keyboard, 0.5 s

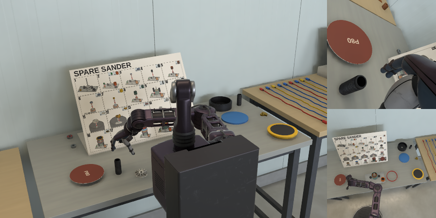R -204 840 1418, 6 99 13, -90 0 43, 81, tips 13 -10 104, 20 88 104, 5 88 105, -8 34 55, -18 33 50. Base. Camera 952, -1 42 91, 100 4 0

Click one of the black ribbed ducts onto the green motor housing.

> a16 f14 s5 x22 thumb 0 16 2 index 0 -16 1 middle 0 -13 0
